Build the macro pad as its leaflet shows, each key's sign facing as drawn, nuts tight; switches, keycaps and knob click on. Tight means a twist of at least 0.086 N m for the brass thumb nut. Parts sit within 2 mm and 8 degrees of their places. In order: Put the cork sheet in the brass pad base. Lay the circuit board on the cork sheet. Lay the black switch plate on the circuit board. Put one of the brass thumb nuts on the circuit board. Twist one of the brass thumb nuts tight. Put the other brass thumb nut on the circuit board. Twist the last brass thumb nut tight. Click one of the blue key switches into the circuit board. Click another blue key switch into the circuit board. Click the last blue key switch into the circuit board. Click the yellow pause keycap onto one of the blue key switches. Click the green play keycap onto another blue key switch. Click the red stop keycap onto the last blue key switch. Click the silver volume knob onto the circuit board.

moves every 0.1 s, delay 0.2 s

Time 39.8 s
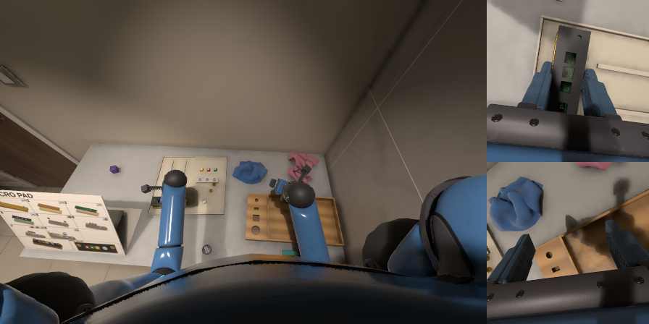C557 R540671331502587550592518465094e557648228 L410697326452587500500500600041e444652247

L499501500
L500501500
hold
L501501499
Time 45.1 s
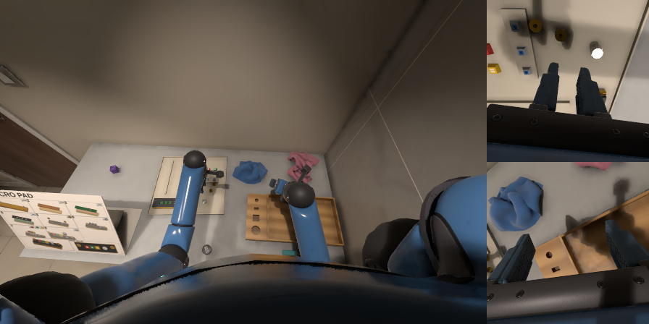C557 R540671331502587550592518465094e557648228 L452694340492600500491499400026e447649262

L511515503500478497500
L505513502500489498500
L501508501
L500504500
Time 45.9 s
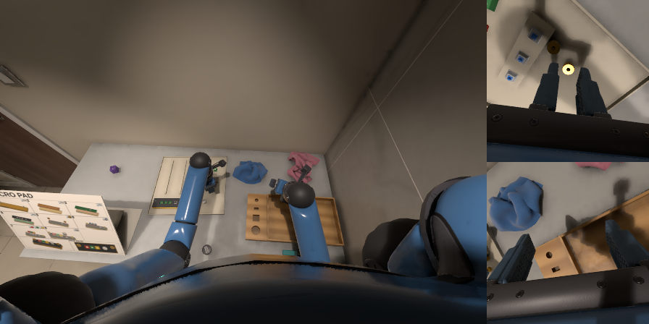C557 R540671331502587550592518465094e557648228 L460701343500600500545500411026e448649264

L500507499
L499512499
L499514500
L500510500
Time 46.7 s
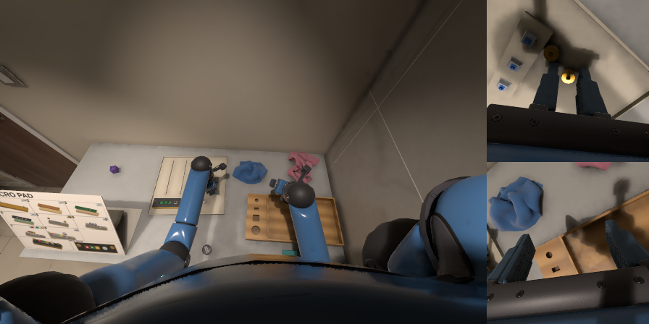C557 R540671331502587550592518465094e557648228 L460707342500600500545500411026e448649263

hold
L500500499500500500500
hold
hold
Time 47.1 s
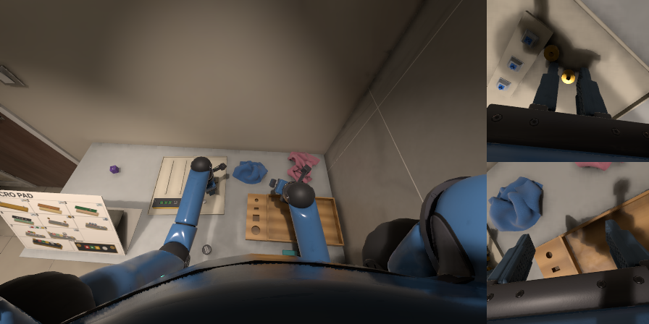C557 R540671331502587550592518465094e557648228 L460707342500600501546500411026e448649263

hold
hold
hold
L500495500
L499489500
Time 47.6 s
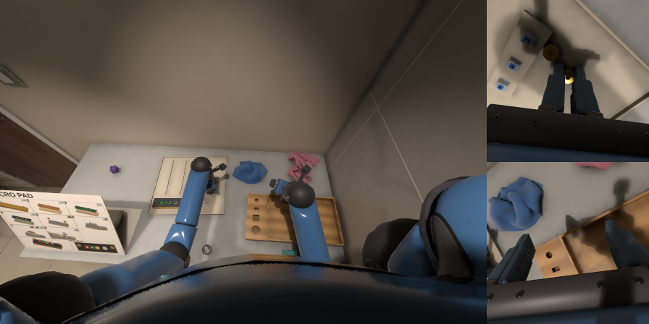C557 R540671331502587550592518465094e557648228 L460707342500600500546500411014e448649263

L495482497500495500500
L489477493500489500500
L478479488500480500500
L468484483499470500500
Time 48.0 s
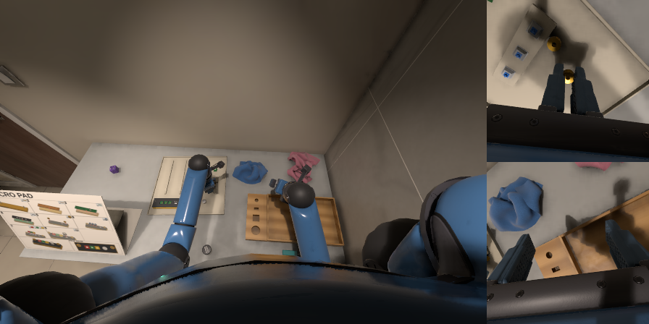C557 R540671330502587550592518465094e557648228 L457700341501600501553500415014e447649261

L461491478499463500500
L457498476500460500500
L460502478500462500500
L466503481499467501500
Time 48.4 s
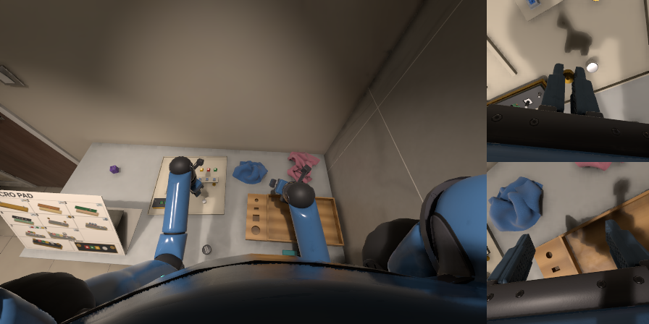C557 R540671331502587550592518465094e557648228 L443695333501600501585499447014e444651256

L475504486499476501500
L485505492500486501500
L494504497500493501500
L499501500500498500500
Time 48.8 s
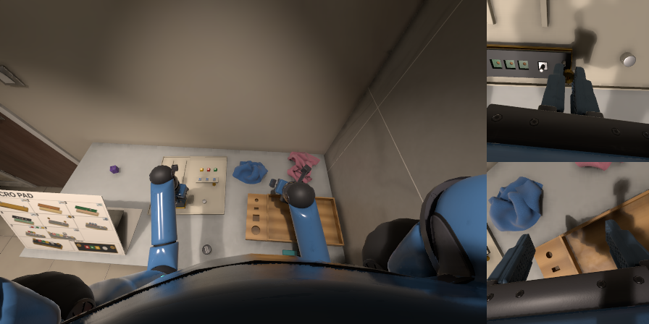C557 R540671331502587550592518465094e557648228 L429697326500600501600500491014e443652248

L500499500
hold
L500500500
L500500503
L500501505
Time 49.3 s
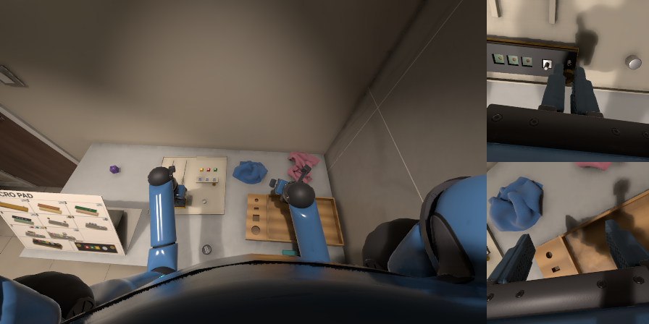C557 R540671331502587550592518465094e557648228 L429697325500600501600500492014e443652247

L501501506
L501502505
L500503503
L500503501
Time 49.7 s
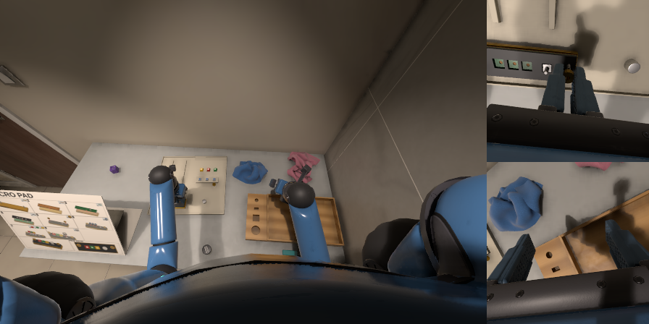C557 R540671331502587550592518465094e557648228 L429698327500600501600500492014e442652249

L500505500
L500506499
L500505500
L500505500
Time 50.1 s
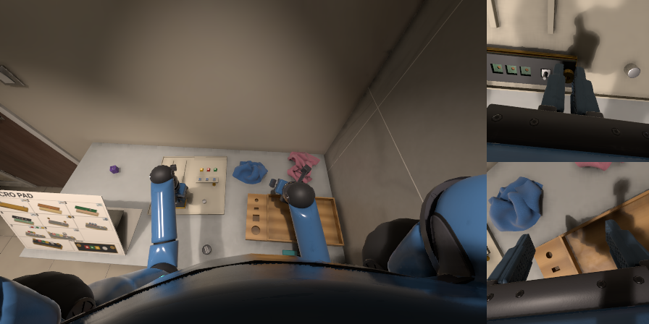C557 R540671331502587550592518465094e557648229 L429700328500600501600500492014e442652250

hold
hold
L500501500500523500500
L500501500500546500500
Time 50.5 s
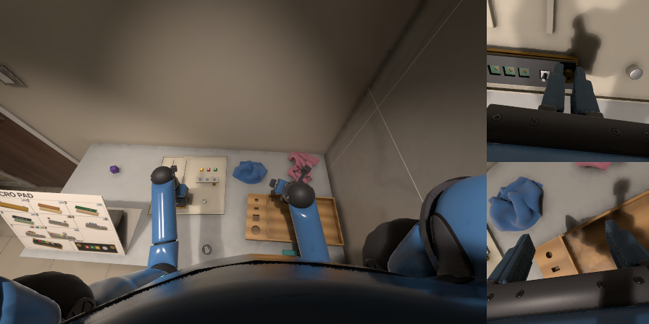C557 R540671331502587550592518465094e557648229 L429701328500600500600500492014e442652249

L500501500500553500500
L500501500500554500500
L500501500500555501500
L500501500500555501500
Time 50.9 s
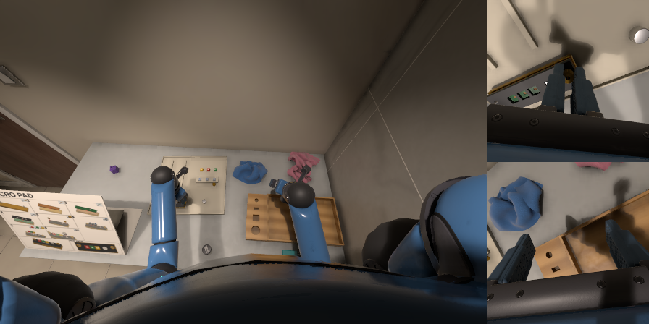C557 R540671331502587550592518465094e557648229 L429701328501600500574500433014e442652250

L500501500500554500500
L500501500500554500500
L500501500500555500500
L500501500500555500500
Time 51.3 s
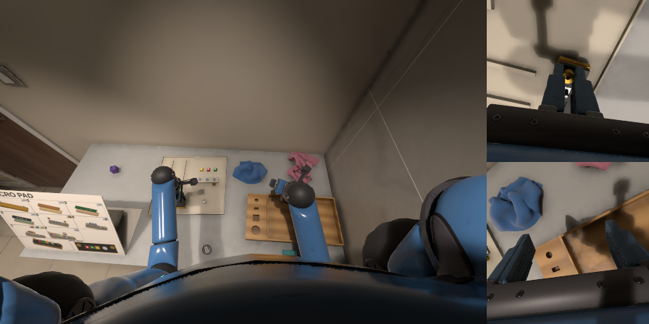C557 R540671331502587550592518465094e557648229 L429701328500600500501500400014e442652250

L500501500500554500500
L500501500500554500500
L500501500500554500500
L500501500500555500500
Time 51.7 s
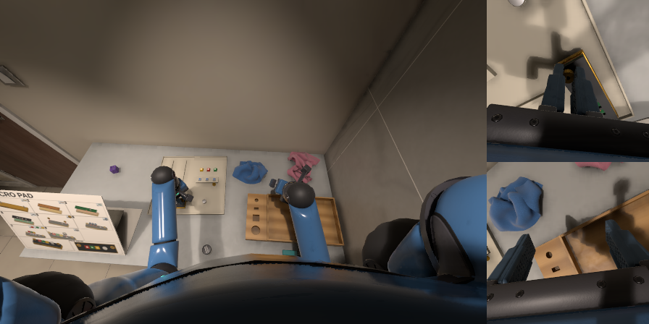C557 R540671331502587550592518465094e557648229 L429701328500600500420500440014e442652250

L500501500500555500500
L500501500500554500500
L500501500500554500500
L500501500500554500500
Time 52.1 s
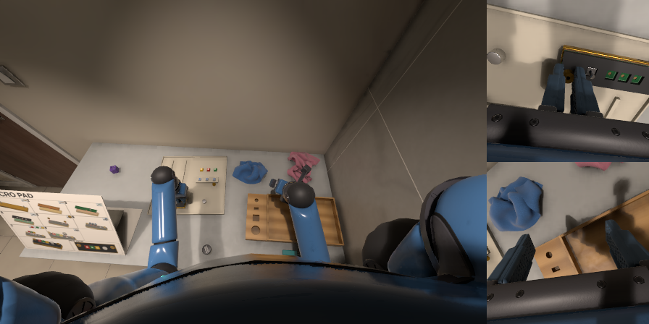C557 R540671331502587550592518465094e557648229 L429701328500600500400500509014e442652250

L500501500500554500500
L500501500500555500500
L500501500500555500500
L500501500500554500500
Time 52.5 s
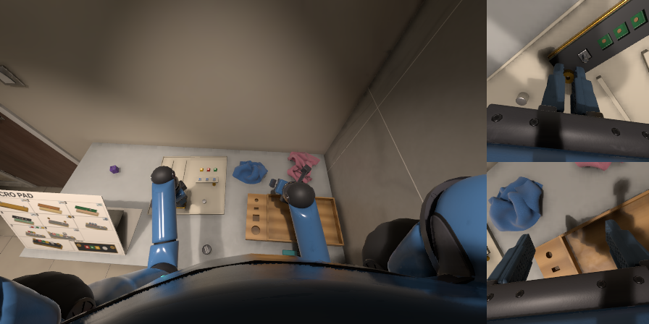C557 R540671331502587550592518465094e557648229 L429701328500600500448500585014e442652250

L500501500500554500500
L500501500501555500500
L500501500501555500500
L500501500500554500510
